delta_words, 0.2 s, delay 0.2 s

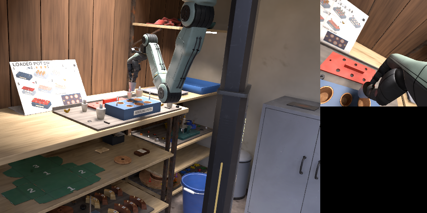R -134 321 1829, 0 100 0, -57 0 82, 2, tips 19 40 148, 22 70 149, 8 54 76, -13 52 67. Base. Camera 528, 2 25 97, 100 -8 0

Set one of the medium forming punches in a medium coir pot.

R left 46 down 17 near 73 ccw 1 close 2t501511497i502490497m500500500r500500500 B500500500
